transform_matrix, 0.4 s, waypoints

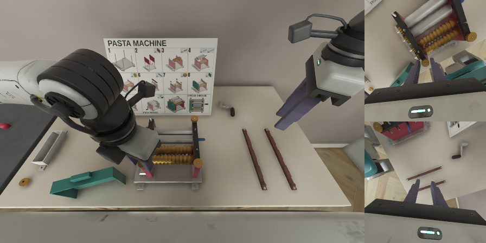R 360 -270 218, 0 -1 -100, 88 -47 0, 37. L 268 109 140, 0 0 -100, -38 -92 0, 34. Base. Head 0 53. Camera 144 0 493, 60 0 -80, 0 -100 0
right matrix: 0.475 0.880 0.002 0.360 0.880 -0.475 -0.005 -0.270 -0.004 0.004 -1.000 0.218; gripper: 0.037
left matrix: 0.923 -0.385 0.003 0.268 -0.385 -0.923 0.001 0.109 0.003 -0.002 -1.000 0.140; gripper: 0.034
base: 0.000 0.000 0.000
head: 0.000 0.927

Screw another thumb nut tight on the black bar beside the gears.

left matrix: 0.881 0.474 0.001 0.267 0.474 -0.881 0.004 0.109 0.002 -0.003 -1.000 0.140
head: -0.002 0.926
